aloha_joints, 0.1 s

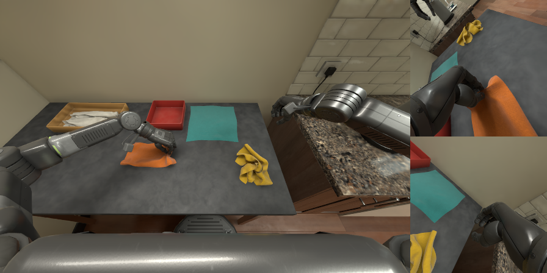R joints 67 74 -65 124 54 -62 48, 455 -288 203, 14 2 -99, 98 13 14, 22, tips 15 29 124, 21 65 125, 4 65 125, -13 65 122, -28 67 109. L joints 60 54 -78 100 100 -56 -56, 399 172 38, 0 0 -100, 0 100 0, 0, tips 15 -37 124, 21 -51 126, 2 -50 125, -13 -47 122, -28 -49 110. Torso joints 370. Base. Head 0 53. Camera 67 0 594, 60 0 -80, 0 -100 0
[1.040, 0.942, -1.354, 1.749, 1.750, -0.985, -0.970, 0.00, 0.015, -0.037, 0.124, 0.021, -0.051, 0.126, 0.002, -0.050, 0.125, -0.013, -0.047, 0.122, -0.028, -0.049, 0.110, 1.163, 1.290, -1.139, 2.171, 0.940, -1.088, 0.839, 0.22, 0.015, 0.029, 0.124, 0.021, 0.065, 0.125, 0.004, 0.065, 0.125, -0.013, 0.065, 0.122, -0.028, 0.067, 0.109, 0.370, 0.000, 0.000, 0.000, 0.000, 0.918]

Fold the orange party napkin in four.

[1.036, 0.898, -1.365, 1.750, 1.708, -0.965, -0.921, 0.00, 0.019, -0.072, 0.106, 0.019, -0.030, 0.115, 0.005, -0.040, 0.120, -0.013, -0.047, 0.122, -0.028, -0.049, 0.110, 1.163, 1.291, -1.139, 2.171, 0.940, -1.088, 0.839, 0.23, 0.015, 0.029, 0.124, 0.021, 0.066, 0.125, 0.004, 0.065, 0.125, -0.013, 0.065, 0.122, -0.028, 0.067, 0.109, 0.370, 0.000, 0.000, 0.000, 0.000, 0.917]
